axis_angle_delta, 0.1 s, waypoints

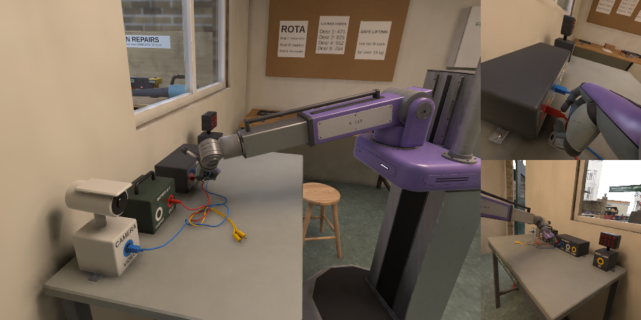R 756 -108 38, 38 -17 -91, -40 -92 0, 5, tips 17 30 105, 18 65 105, 7 35 85, -8 31 75, -18 31 68. Base. Camera 733 864 514, -13 -92 -37, -99 13 3

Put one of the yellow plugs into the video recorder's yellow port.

position: 0.1 0.0 0.0; rotation: -0.01 0.21 -0.98 0.9; gripper: 0.5; thumb: 0.0 0.0 -0.1; index: 0.0 0.0 0.0; middle: -0.1 0.1 0.2; ring: 0.0 0.0 0.1; little: 0.0 0.0 0.2
base: 0.0 -0.1 0.0
